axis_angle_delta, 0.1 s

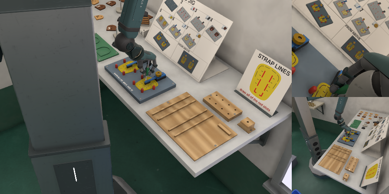R 228 -335 893, 0 0 -100, 41 -91 0, 2, tips 15 38 124, 24 52 125, 6 57 125. Base. Camera -922 -91 1823, 72 -15 -67, -19 -98 2

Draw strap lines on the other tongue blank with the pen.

position: -0.1 0.2 0.1; rotation: 0.19 -0.81 0.56 0.2; gripper: 0.0; thumb: 0.0 0.7 -0.2; index: -0.1 -0.2 0.0; middle: 0.0 -0.7 -0.3
base: 0.0 0.0 0.0
